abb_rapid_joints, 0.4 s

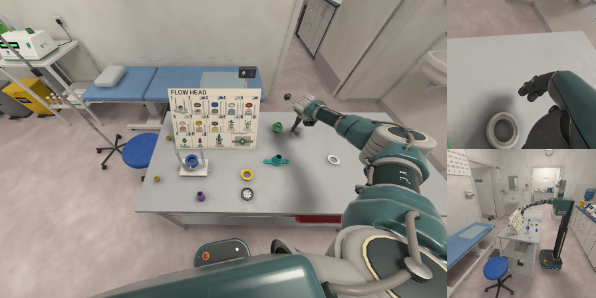R joints 67 57 -86 63 46 -64 89, 608 -517 914, 0 1 -100, 40 -92 0, 89, tips 15 -5 125, 24 98 126, 6 99 125, -10 40 66, -21 39 60. Torso joints 799. Base. Head -10 55. Camera 125 -18 1509, 56 -10 -82, -17 -99 0
MoveAbsJ [66.7,56.6,-85.8,62.7,45.8,-64.2,89.1], vmax, fine, tool0;
g_MoveTo 88.6;
Set_thumb [15.4,-4.9,124.7];
Set_index [24.1,98.4,125.7];
Set_middle [6.1,99.0,125.4];
Set_ring [-9.8,40.2,65.7];
Set_little [-21.5,38.7,59.8];
Set_torso [798.9];
Set_base [0.0,0.0,0.0];
Set_head [-9.9,55.1];

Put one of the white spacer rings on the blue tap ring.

MoveAbsJ [63.9,55.0,-85.7,59.2,45.1,-60.8,89.7], vmax, fine, tool0;
g_MoveTo 80.5;
Set_thumb [15.5,-0.8,124.8];
Set_index [24.0,94.6,125.9];
Set_middle [6.1,93.2,125.4];
Set_ring [-9.9,40.2,65.0];
Set_little [-20.5,38.7,59.8];
Set_head [-10.0,55.1];
